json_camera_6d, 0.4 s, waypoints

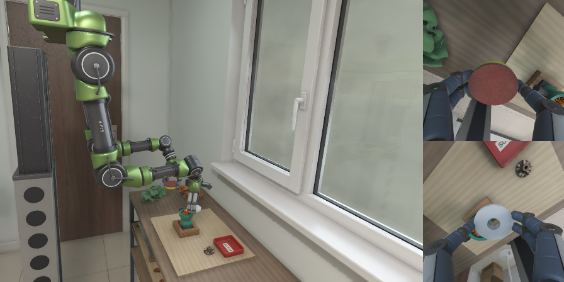R -82 312 1292, -5 98 21, -17 20 -96, 60, tips 0 -40 145, 12 38 147, -12 38 147. L -224 245 1531, -6 97 22, 77 19 -62, 67, tips 0 43 145, 12 -41 147, -12 -41 147. Base. Camera 1526, 6 -97 -22
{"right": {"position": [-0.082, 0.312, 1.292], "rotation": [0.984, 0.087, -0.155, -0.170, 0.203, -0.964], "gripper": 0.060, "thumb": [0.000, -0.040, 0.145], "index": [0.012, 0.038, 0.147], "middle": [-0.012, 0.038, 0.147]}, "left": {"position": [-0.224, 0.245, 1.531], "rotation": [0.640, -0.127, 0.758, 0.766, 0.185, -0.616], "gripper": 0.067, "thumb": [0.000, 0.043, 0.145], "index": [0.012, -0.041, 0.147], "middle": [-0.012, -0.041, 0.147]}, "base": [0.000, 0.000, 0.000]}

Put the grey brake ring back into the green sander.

{"right": {"position": [-0.120, 0.307, 1.342], "rotation": [0.987, 0.025, 0.161, 0.151, 0.225, -0.963], "gripper": 0.046, "thumb": [0.000, -0.029, 0.143], "index": [0.012, 0.029, 0.146], "middle": [-0.012, 0.028, 0.146]}, "left": {"position": [-0.224, 0.245, 1.531], "rotation": [0.640, -0.128, 0.758, 0.766, 0.186, -0.616], "gripper": 0.052, "thumb": [0.000, 0.025, 0.142], "index": [0.012, -0.027, 0.145], "middle": [-0.012, -0.027, 0.146]}, "base": [0.000, 0.000, 0.000]}
